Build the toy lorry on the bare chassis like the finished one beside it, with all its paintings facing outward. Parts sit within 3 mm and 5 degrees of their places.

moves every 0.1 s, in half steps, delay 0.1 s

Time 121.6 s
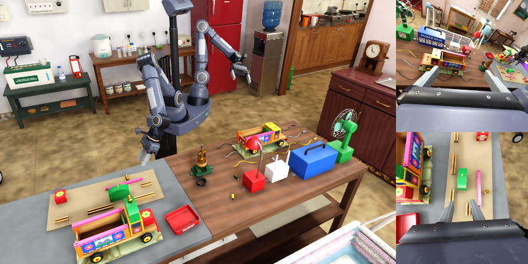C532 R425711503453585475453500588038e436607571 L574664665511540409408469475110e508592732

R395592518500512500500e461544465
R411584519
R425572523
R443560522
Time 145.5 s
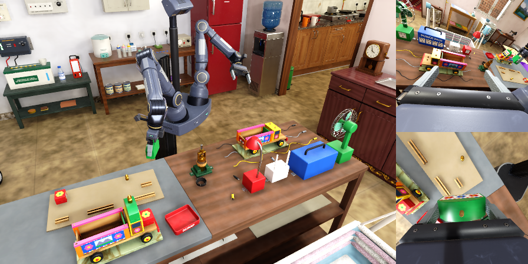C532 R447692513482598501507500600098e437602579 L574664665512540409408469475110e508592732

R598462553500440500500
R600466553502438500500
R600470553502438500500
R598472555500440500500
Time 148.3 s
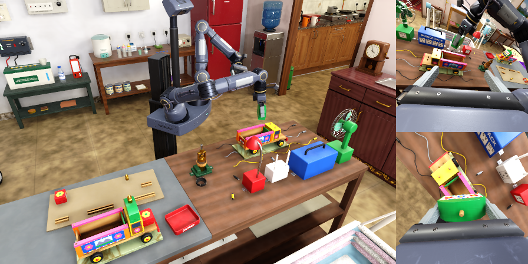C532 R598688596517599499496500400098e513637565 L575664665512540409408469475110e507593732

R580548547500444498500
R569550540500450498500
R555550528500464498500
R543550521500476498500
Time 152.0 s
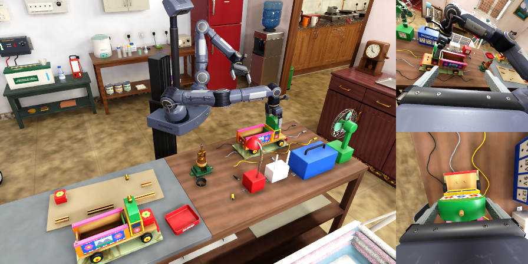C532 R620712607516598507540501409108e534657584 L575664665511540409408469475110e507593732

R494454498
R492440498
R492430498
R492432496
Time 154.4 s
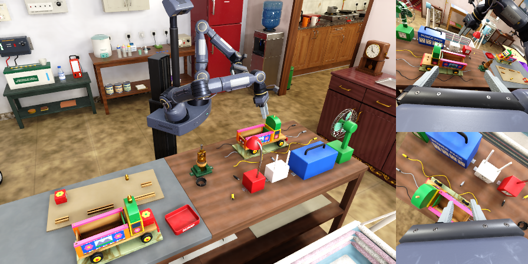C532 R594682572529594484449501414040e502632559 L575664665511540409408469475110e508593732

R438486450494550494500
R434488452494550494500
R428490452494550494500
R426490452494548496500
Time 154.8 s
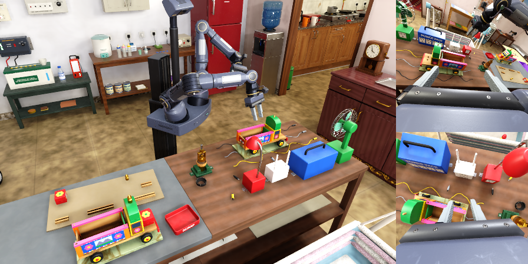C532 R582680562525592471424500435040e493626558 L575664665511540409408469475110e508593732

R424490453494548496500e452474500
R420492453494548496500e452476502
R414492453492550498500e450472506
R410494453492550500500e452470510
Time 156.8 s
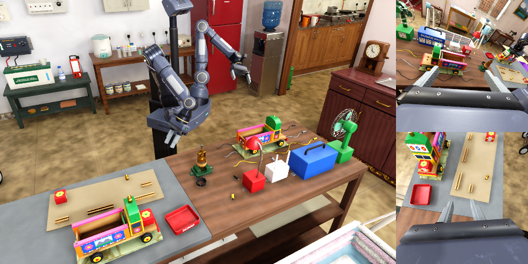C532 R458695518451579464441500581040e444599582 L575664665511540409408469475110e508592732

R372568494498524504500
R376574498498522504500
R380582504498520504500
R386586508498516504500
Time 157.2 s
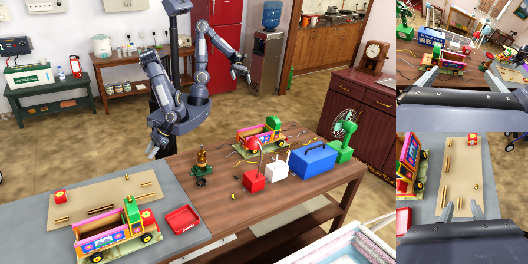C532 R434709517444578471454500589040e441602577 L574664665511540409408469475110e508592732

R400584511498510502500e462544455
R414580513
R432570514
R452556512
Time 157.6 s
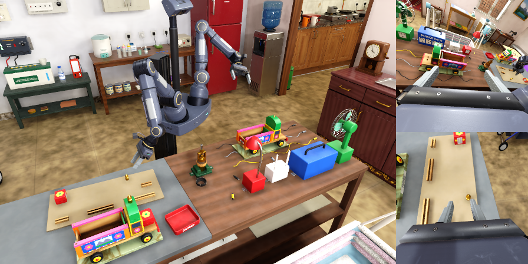C532 R414727519441577475460500592040e434611568 L574664665511540409408469475110e508593732

R466540509
R478526507
R490512504
hold
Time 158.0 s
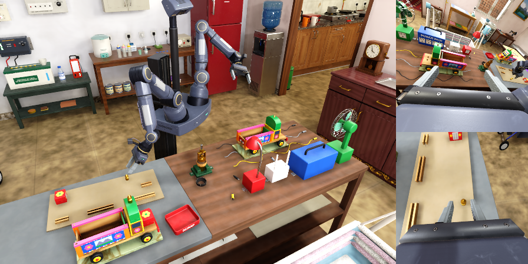C532 R407735521441577474460500591040e430617563 L574664665511540409408469475110e508593732

hold
hold
hold
R502498502
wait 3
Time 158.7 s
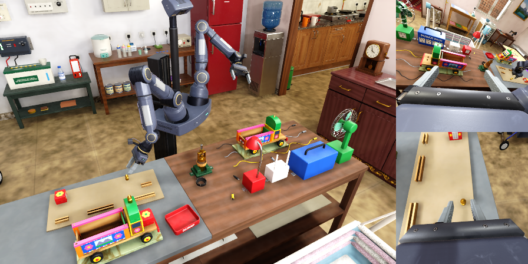C532 R408735521441577474460500591040e430617563 L574664665511540409408469475110e508593732

R494512502
R488528502
R482546499
R478554493
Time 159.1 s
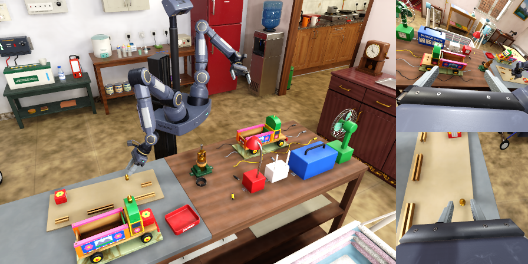C532 R406739521441577474459500591040e429619561 L574664665511540409408469475110e508593732

R482548495
R488532496
R494514498
hold
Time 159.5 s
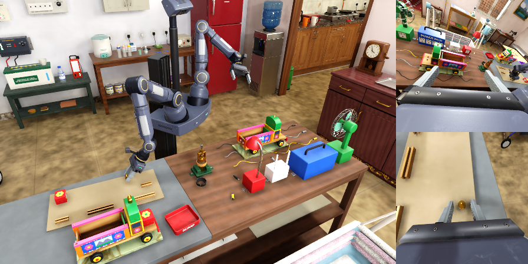C532 R403748520441577474460500591040e425628556 L574664665511540409408469475110e508593732

hold
R500498502500500500460
hold
hold
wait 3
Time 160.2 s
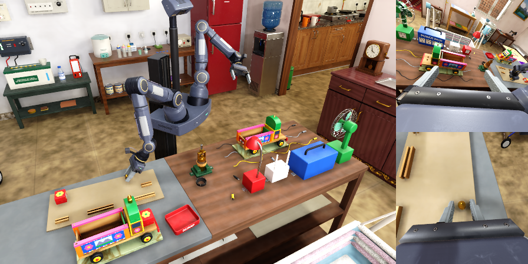C532 R403748520441577474460500591029e425628555 L574664665511540409408469475110e508593732

hold
hold
R500496502
R500490502
R500480502
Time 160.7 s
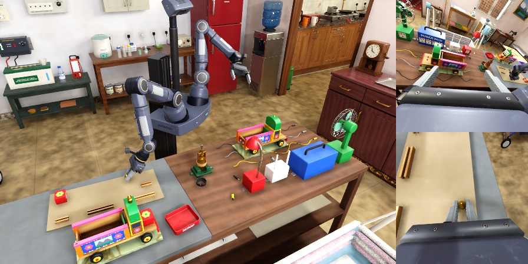C532 R403748520441577474460500591017e425628556 L574664665512540409408469475110e508593732

R500466502
R500456502e505466526
R500454500
R500460500
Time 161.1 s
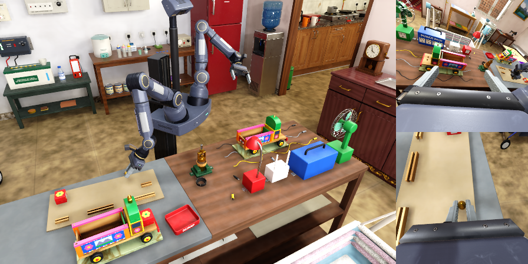C532 R403742520441577474460500591017e426623559 L574664665512540409408469475110e508593732

R500476500
hold
hold
hold
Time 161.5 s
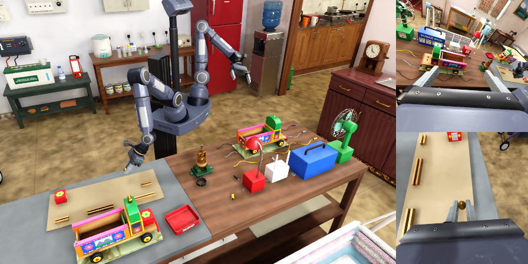C532 R403737520441577474460500591017e428619562 L574664665512540409408469475110e508593732

hold
R512480496
R526460489500498500500
R543440483500490500500
R557430478500482500500
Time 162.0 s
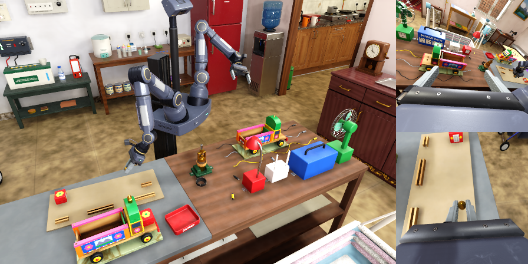C532 R406732518442577474458500591017e431614565 L574664665512540409408469475110e508593732

R571424480500476500500
R579422483500472500500
R588426487500468500500
R592430491500468500500
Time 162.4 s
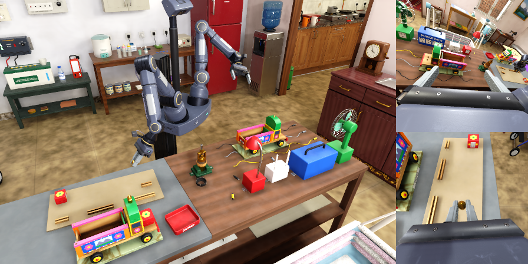C532 R419718514446577465445500583017e437606573 L574664665512540409408469475110e508593732

R598434497500468500500
R598442501500470500500
R602446505500468500500
R602450509500468500500
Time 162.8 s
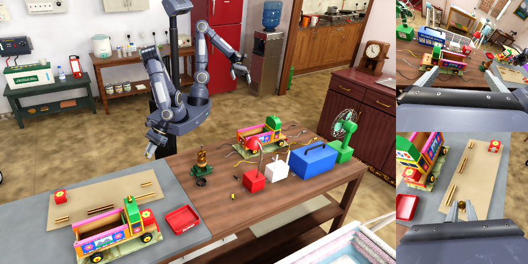C532 R439704513456576453427500568017e442598584 L574664665512540409408469475110e508593732

R604452512500470500500
R607456516500470498500
R607462518500468498500
R609464522500468500500
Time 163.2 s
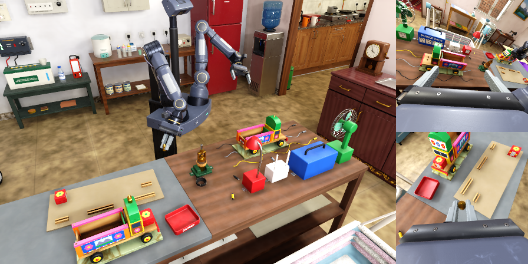C532 R462694515467576445414500550017e445595591 L574664665512540409408469475110e508593732

R609468524500468500500
R609470526500468500500
R609474528502470500500
R609476530502470500500
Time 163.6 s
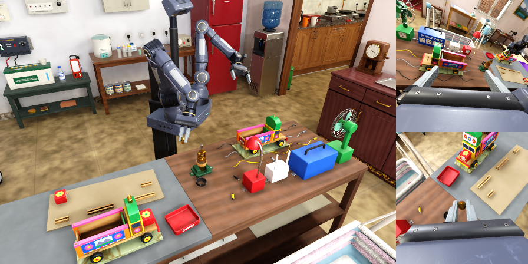C532 R488686521483576438403499526017e445595590 L575664665512540409408469475110e508593732

R611476534500468498500e505514462
R607478536500468498500
R607480538500468500500
R609484540500468500500
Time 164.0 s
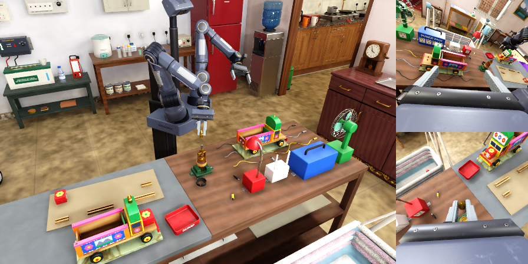C532 R508682527495577436400500507017e446597584 L575664665511540409408469475110e508593732

R609486542500470498500
R609488542500468498500
R610490546500468500500
R606492548500468500500
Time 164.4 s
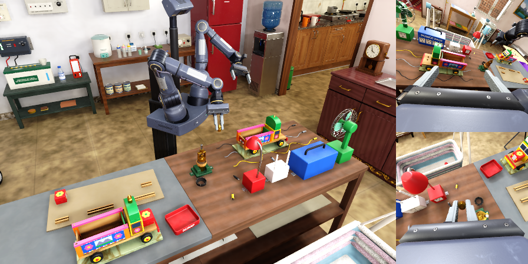C532 R532679536510577437401500484017e454603572 L575664665512540409408469475110e508593732

R604494551500470498500e563536458
R606494552500468498500e569536462
R604496553500468498500e571534472
R600498557500468498500e571532482
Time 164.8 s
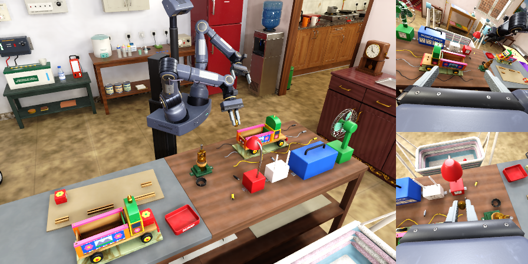C532 R554678546524577441408499462017e468610562 L575664665512540409408469475110e508592732

R602502561500468500500e576536489
R598502561500468500500e576534495
R598504563500468498500e576536499
R596506565500468498500
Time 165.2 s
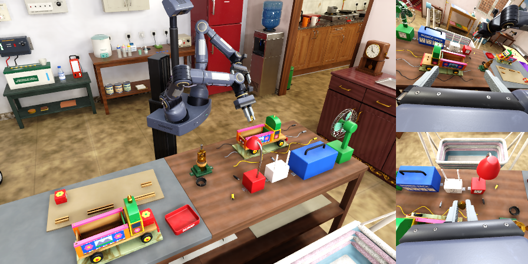C532 R576679558537577448419499442017e483618560 L575664665512540409408469475110e508593732

R592510567500468498500
R593512573500468498500
R587516575500470498500
R587518579500468498500
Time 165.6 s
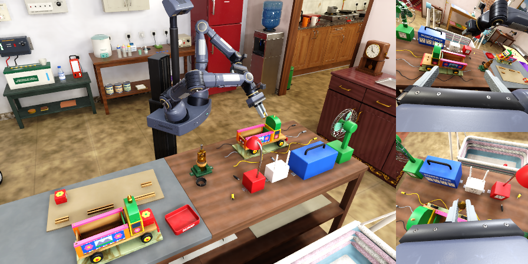C532 R596681572548577458434500425017e499625562 L575664665512540409408469475110e508593732

R579522581500468500500e567542526
R571526584500468500500e563544526
R557530584500472498500
R543528579500476498500
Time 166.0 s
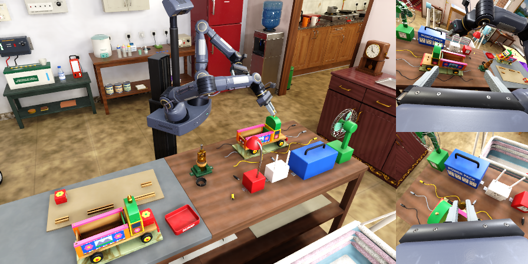C532 R614686589556577470453499412017e513633568 L575664665512540409408469475110e508593732

R526528567500484498500
R514524554500492498500
R505518538
R501512526
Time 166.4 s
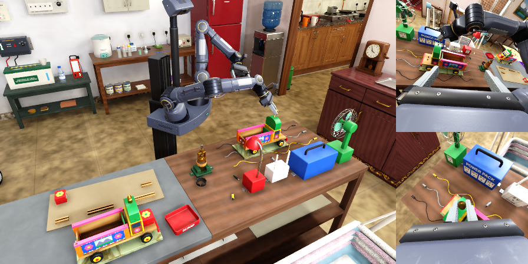C532 R621692603560577476464499407017e521638574 L575664665511540409408469475110e508592732

R498504510502500500500
hold
hold
hold
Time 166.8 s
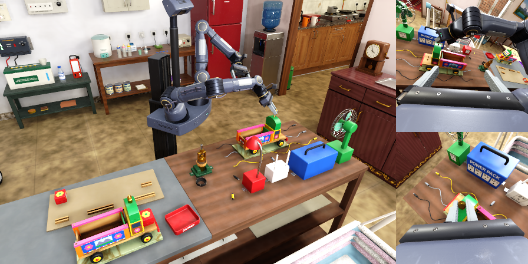C532 R621694607560577477465500406017e523638575 L575664665511540409408469475110e508592732

hold
hold
R496498500
hold
R496498500
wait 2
R496500498
R494504498
R494508498
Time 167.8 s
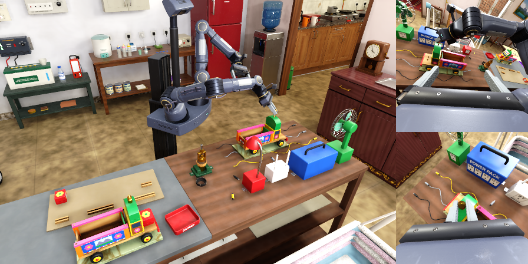C532 R621694607560577477464500407017e522638575 L575664665511540409408469475110e508592732

R496510500498500500500
R496510500
R496510500
R498510500
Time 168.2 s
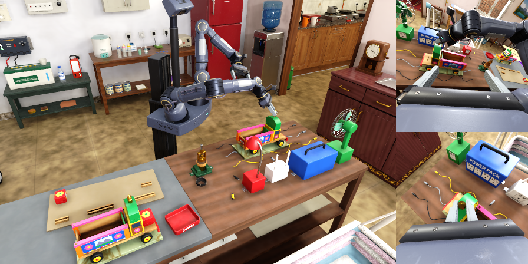C532 R620697607560577477465499406017e523639575 L575664665511540409408469475110e508592732

R498510500
R498510500
hold
hold
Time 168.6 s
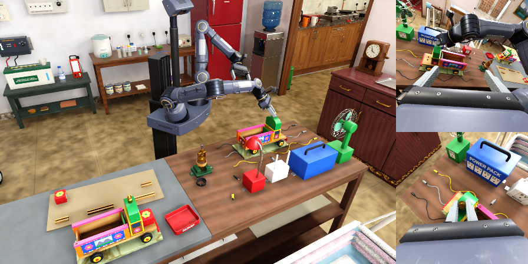C532 R620699607560577477464499407017e523640575 L575664665511540409408469475110e508592732

R498500500500500500510
hold
hold
hold
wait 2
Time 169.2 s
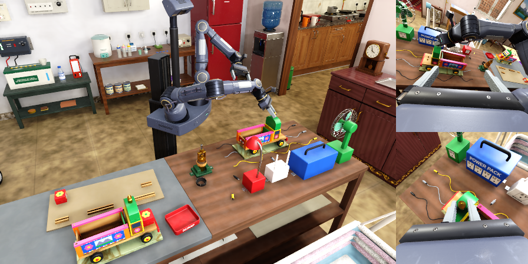C532 R620699607560577477464499407027e523640575 L575664665511540409408469475110e508592732

R496496500
R494490500
R492482500
R486470502
R482460507
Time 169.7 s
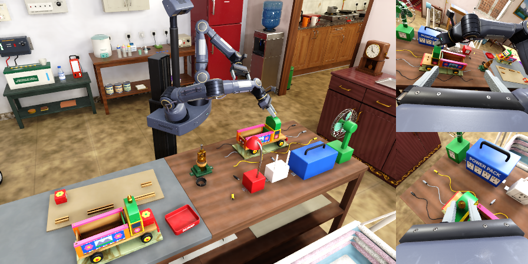C532 R620698607560577477464499407027e523639575 L575664665511540409408469475110e508592732

R480452507
R478448507
R480454507e486484496
R486466506
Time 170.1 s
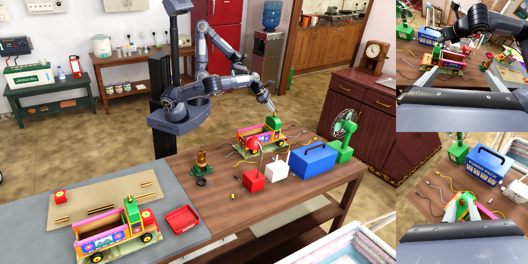C532 R616689608560577477464499407027e519634574 L575664665511540409408469475110e508592732

R492484502
R496494500
hold
hold
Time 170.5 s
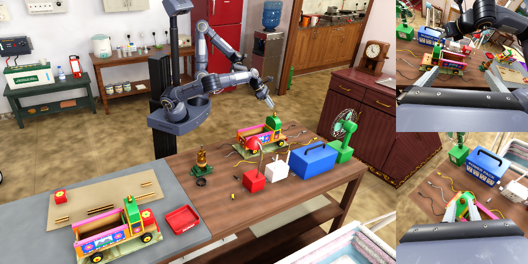C532 R615684609560577477464499407027e518632574 L575664665511540409408469475110e508593732

R489476482500500500540
R481450461500502500540
R466426437500512498540
R451420422500520498540
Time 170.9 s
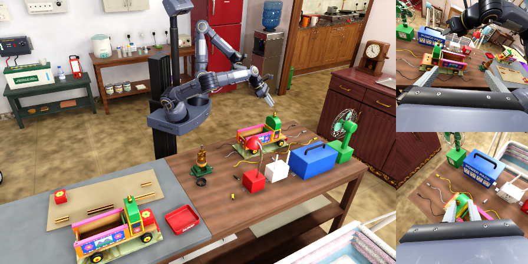C532 R611676602559576475461499408027e512628571 L575664665511540409408469475110e508593732

R433418410500528500540
R417424405500530500540
R405432403500530500500e409456475
R393440400500532500500e399458477
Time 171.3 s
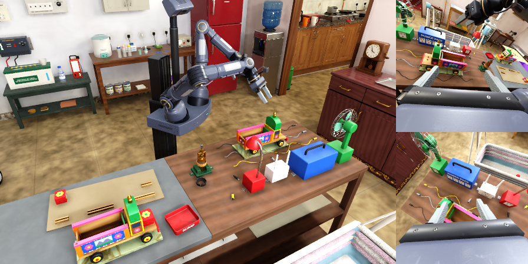C532 R595660582553576463443500418080e495617566 L575664665511540409408469475110e508593732

R389452406500532500500e394458488
R383460408500532500500e388456500
R377470412498532500500e382458512
R373478412498530500500
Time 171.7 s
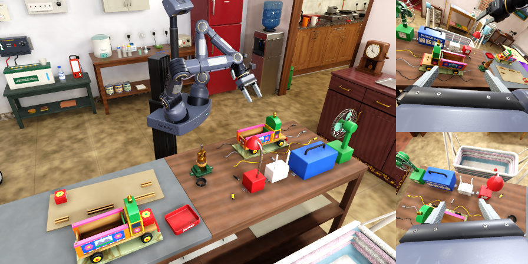C532 R574652565545576453428500430080e477611565 L575664665511540409408469475110e508593732

R369484414500530500500
R369488418500532500500
R375494428500530500500
R386500436500528502500
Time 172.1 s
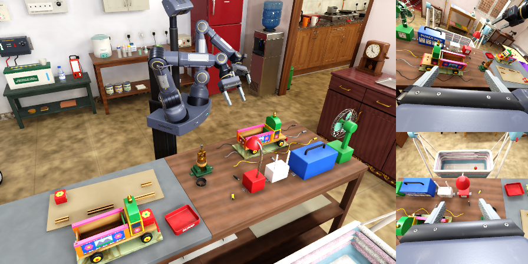C532 R545649546533575443413501450080e447597583 L574664665511540409408469475110e508593732

R380504434498528502500e476450665
R370506432498530500500
R364508433498530498500
R358514431500532500500
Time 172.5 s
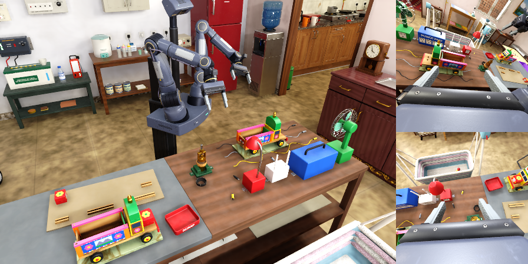C532 R519650532521575437405500469080e444590613 L575664665511540409408469475110e508592732

R358518433500532500500
R360522437500532500500
R358526439498532502500e515498518
R360528441498532502500e518498505
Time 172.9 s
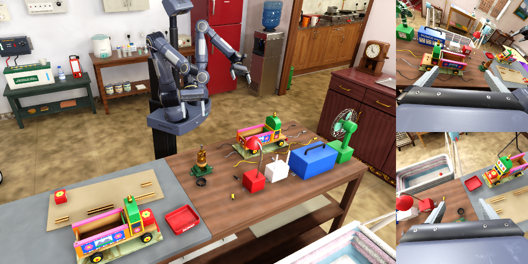C532 R493654519508575434401501488080e444590619 L574664665511540409408469475110e508592732

R360532445498532502500e516498489
R360536447500530500500e513498476
R360538449500530500500
R358542449498532502500
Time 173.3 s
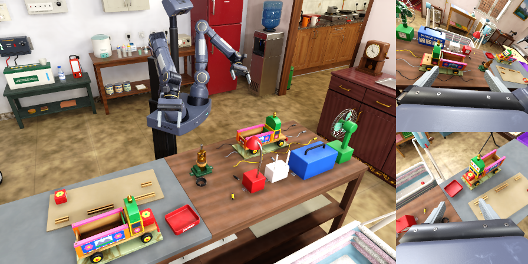C532 R464661508493574434401500511080e447589618 L574664665511540409408469475110e508592732

R360544453498532502500
R360548455498532500500
R361550459498532500500
R361554461500532502500
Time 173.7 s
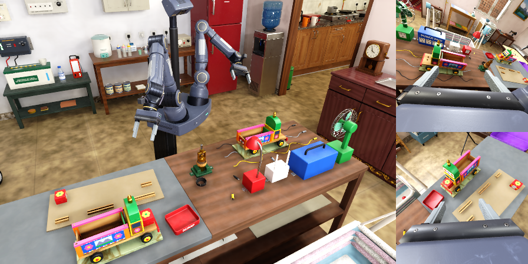C532 R435671498478574436406500533080e448590606 L574664665511540409408469475110e508592732

R365556463500530502500
R363560465498532500500
R365562469498532500500
R367566472498530502500e459548417
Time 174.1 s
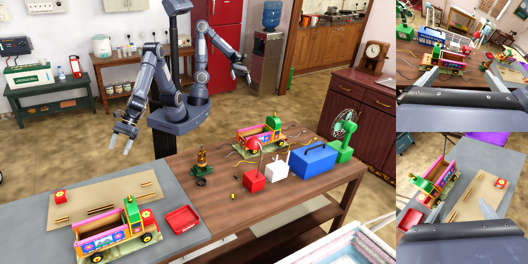C532 R406683490464574443416500553080e444595589 L574664665511540409408469475110e508592732

R369568474498530502500
R369572478498532500500
R373576482500532500500
R375580486500532502500
